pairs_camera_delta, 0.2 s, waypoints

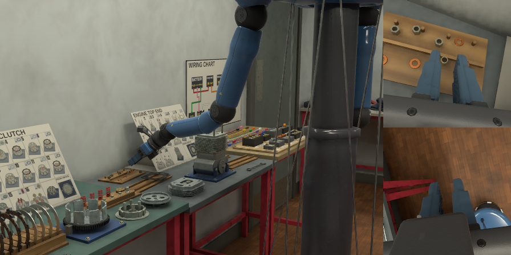R 730 -79 2161, 16 76 63, 80 27 -53, 17. L -257 149 2134, -72 59 36, 34 -16 93, 20. Base. Camera 1349, 0 -99 -17

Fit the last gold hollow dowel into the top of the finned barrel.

R: position x=+0 y=+5 z=+1 | L: position x=+0 y=+6 z=+1 | base forward=+0 left=+0 turn_left=+0.0
